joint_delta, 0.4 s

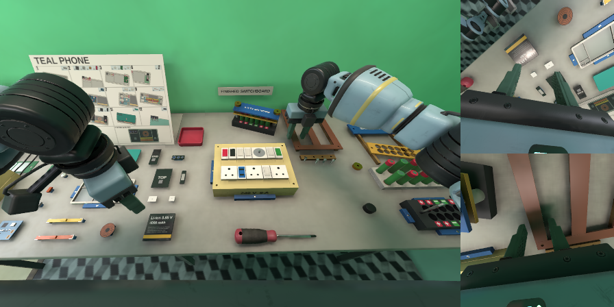R joints 111 30 -81 67 81 -91 35, 637 -238 34, 0 0 -100, 2 -100 0, 38. L joints 130 55 -90 137 100 -92 -145, 356 209 125, 0 1 -100, 73 68 0, 55. Torso joints 371. Base. Head 0 50. Camera 204 0 448, 64 0 -77, 0 -100 0

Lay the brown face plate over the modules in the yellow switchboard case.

R494499499498497506499500 B500500500 E500500
